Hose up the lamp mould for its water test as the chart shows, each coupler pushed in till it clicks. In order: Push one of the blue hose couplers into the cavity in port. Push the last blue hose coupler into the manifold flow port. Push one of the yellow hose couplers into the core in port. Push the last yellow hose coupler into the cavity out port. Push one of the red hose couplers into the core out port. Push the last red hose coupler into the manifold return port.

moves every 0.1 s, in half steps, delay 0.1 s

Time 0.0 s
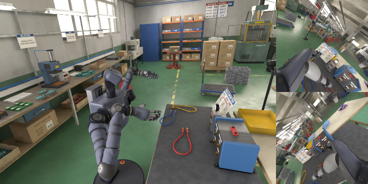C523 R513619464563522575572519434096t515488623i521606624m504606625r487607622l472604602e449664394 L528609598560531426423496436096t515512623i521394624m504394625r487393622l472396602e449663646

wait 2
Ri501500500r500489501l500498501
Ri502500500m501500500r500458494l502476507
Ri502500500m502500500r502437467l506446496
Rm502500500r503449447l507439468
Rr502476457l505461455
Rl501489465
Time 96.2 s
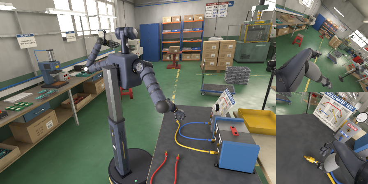C523 R582700556501598521600497508028t515525624i524568625m506569625r490540566l478539559e531622474 L445538691594531517519496402096t515512623i521394624m504394625r487393622l472396602e365592644

hold
R500502500
hold
R500500500
R500500500
R498508510500498500500
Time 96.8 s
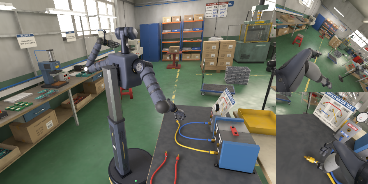C523 R582701556501598521600497508028t515525624i524568625m506569625r490540566l478539559e531622474 L445538691594531517519496402096t515512623i521394624m504394625r487393622l472396602e365592644

R497516521500496500500
R497528527500496500500
R497536527500496500500e498528525
R496538520
R498534510500498500500
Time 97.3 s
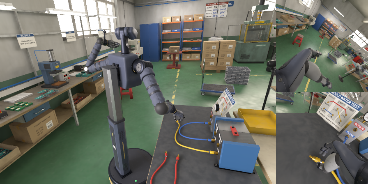C523 R581707561500598521599497511028t515525624i524568625m506569625r490540566l478539559e531627479 L445539691594531517519496402096t515512623i521394624m504394625r487393622l472396602e365592644

R497528503
R500520500
R500512500
R501506502
R500504500
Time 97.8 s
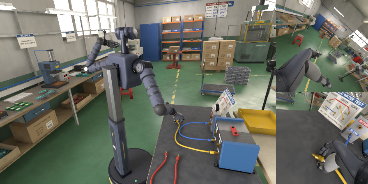C523 R581713562500598521599497512028t515525624i524568625m506568625r490540566l478539559e529631482 L445538691594531517519496402096t515512623i521394624m504394625r487393622l472396602e365592645

Rt500501500
Rt501505499i500498500m500499500r500500499l501500499
Rt501510498i500496499m500497499r500500497l501500497
Rt501516496i499493498m500494498
Rt502525491i498488496m500487496r500500497l501500497
Rt504533484i498482494m499482493r500500497l500500497
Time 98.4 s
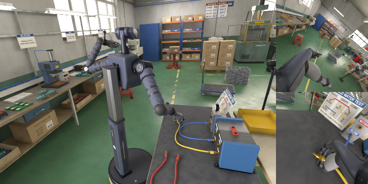C523 R581713562500598521599497512015t515535622i523565624m506565623r490540563l479539557e529631482 L445539691594531517519496402096t515512623i521394624m504394625r487393622l472396602e365592645

Rr500500497
Rt504531484i498480493m499483493r500500497l500501498
Rt505532484i497480493m500482493r500500497l501501498
hold
Rt505533483r500501498l500501498
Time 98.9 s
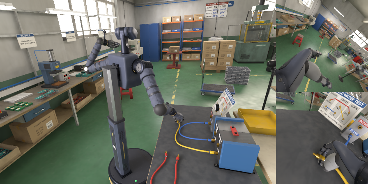C523 R581713562500598520599497512012t516536622i524563625m506563624r491540559l479540553e529631482 L445538691594531517519496402096t515512623i521394624m504394625r487393622l472396602e365592645

hold
R500498500501502502500t504531485i496483493m498485493
R500480500501506502500t504529486i497484494r499501499l500501499
R502460499500514503500t503525489i497485495m499487495
R502446496500524503500t502518493i499489496m500491496r499501499
R502444490500532503500r500501499e495496494
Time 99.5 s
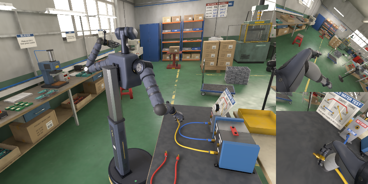C523 R581709562500598521600498507012t516536623i524563625m506563624r490541557l479541551e529630481 L445538691594531517519496402096t515512623i521394624m504394625r487393622l472396602e365592645

R503448482501536502500t503521491i498487495m499489495
R506450474500538500500t503525489i498486495m499488495r500502499
R507452468502538499500t503526489
R509452461502538496500t503525489
R510452454499538493500
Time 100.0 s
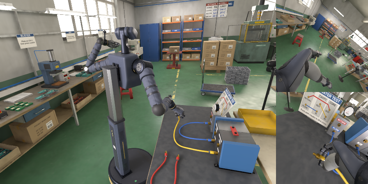C523 R583695556506598521597499475012t515535623i524563625m505563624r490543556l478542551e525630479 L445539691594531517519496402096t515512623i521394624m504394625r487393622l472396602e365592644

R512454450498538494500e488496492
R515458444498536494500
R517460440498536494500
R516466436499538496500
R517472435499538496500
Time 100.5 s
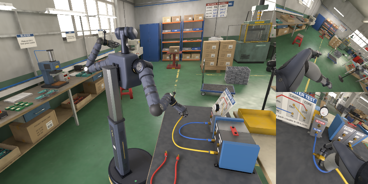C523 R587683542518597516583494444012t515535623i524563625m505563624r490543556l478542551e521628476 L445539691594531517519496402096t515512623i521394624m504394625r487393622l472396602e365592644

R518480432500538497500e491496492
R519486430503538500500e493494492
R519490430504538502500e490496495
R519494430505538503500e489500499
R519498430507536505500e490502501
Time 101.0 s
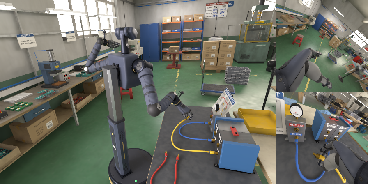C523 R592678524524597511558495419012t515535623i524563625m505563624r490543556l478542551e518627474 L445538691594531517519496402096t515512623i521394624m504394625r487393622l472396602e365592645

R519502433510536505500e491504502
R517504437512536505500e493504504
R516504439514534507500
R516504442517532507500
R517506446518532506500
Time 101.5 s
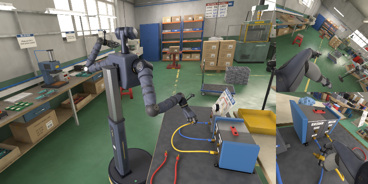C523 R597678506523597513529506404012t515535623i524563625m505563624r490543556l478542551e515628475 L445538691594531517519496402096t515512623i521394624m504394625r487393622l472396602e365592644

R516508449518532506500t503521491i498487496m500489495
R516508452520532504500t503515494i498490497m501492496
R518508453521532503500e507508508
R519508455521532503500
R523508459520532501500t502516494m499492497
